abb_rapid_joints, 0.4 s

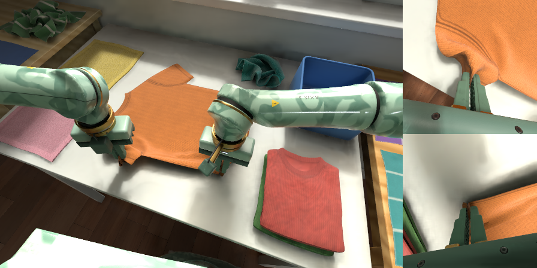R joints 92 13 -101 106 -128 96 -108, 392 3 33, -9 1 -100, 12 99 0, 5. L joints 106 65 -114 134 103 -88 112, 366 263 55, -5 0 -100, 27 -96 -1, 4. Torso joints 222. Base. Head 12 57. Camera 186 14 501, 53 11 -84, 20 -98 0
T_ROB_R: MoveAbsJ [92.3,12.7,-100.5,105.7,-128.2,95.7,-107.7], vmax, fine, tool0;
T_ROB_R: g_MoveTo 4.8;
T_ROB_L: MoveAbsJ [105.6,64.7,-114.5,133.7,103.2,-88.3,112.2], vmax, fine, tool0;
T_ROB_L: g_MoveTo 4.3;
Set_torso [221.9];
Set_base [0.0,0.0,0.0];
Set_head [11.6,57.4];

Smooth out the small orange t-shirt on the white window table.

T_ROB_R: MoveAbsJ [93.8,13.2,-98.2,100.1,-120.9,97.2,-115.7], vmax, fine, tool0;
T_ROB_R: g_MoveTo 6.0;
T_ROB_L: MoveAbsJ [110.5,60.1,-111.1,125.3,117.2,-93.4,99.3], vmax, fine, tool0;
T_ROB_L: g_MoveTo 0.0;
